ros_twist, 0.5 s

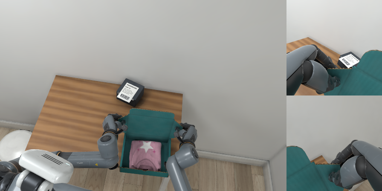R 576 -328 196, 51 57 -64, 75 -66 1, 0, tips 16 42 123, 24 55 125, 6 62 124, -14 65 121. L 537 -70 195, 63 -43 -64, -56 -83 0, 0, tips 17 -41 123, 24 -54 124, 6 -61 123, -14 -66 121. Base. Camera -112 -246 1323, 58 9 -81, 25 -97 8

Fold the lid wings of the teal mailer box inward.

right_twist: {linear: {x: 0.017, y: 0.003, z: 0.001}, angular: {x: 0.00, y: 0.00, z: -0.11}}
right_gripper: {position: 0.000}
right_thumb: {thumb_x: 0.000, thumb_y: 0.000, thumb_z: 0.000}
right_index: {index_x: 0.000, index_y: 0.000, index_z: 0.000}
right_middle: {middle_x: 0.000, middle_y: 0.000, middle_z: 0.000}
right_ring: {ring_x: 0.000, ring_y: 0.000, ring_z: 0.000}
left_twist: {linear: {x: 0.020, y: -0.004, z: 0.000}, angular: {x: 0.00, y: 0.00, z: 0.11}}
left_gripper: {position: 0.000}
left_thumb: {thumb_x: 0.000, thumb_y: 0.000, thumb_z: 0.000}
left_index: {index_x: 0.000, index_y: 0.000, index_z: 0.000}
left_middle: {middle_x: 0.000, middle_y: 0.000, middle_z: 0.000}
left_ring: {ring_x: 0.000, ring_y: 0.000, ring_z: 0.000}
cmd_vel: {linear: {x: 0.000, y: 0.000}, angular: {z: 0.000}}
